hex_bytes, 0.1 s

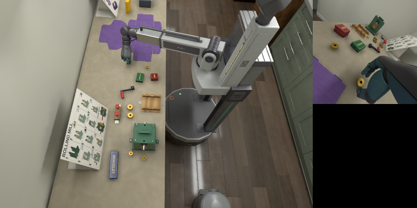R -132 1339 1090, -1 100 0, 4 0 -100, 35, tips 15 22 122, 24 72 123, 7 73 123, -8 31 79, -18 32 71. Base. Camera 1370, 6 88 47, 100 -6 0

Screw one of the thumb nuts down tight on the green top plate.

800800825800800800ADC800800800800800800800815800800800800800800800800800800
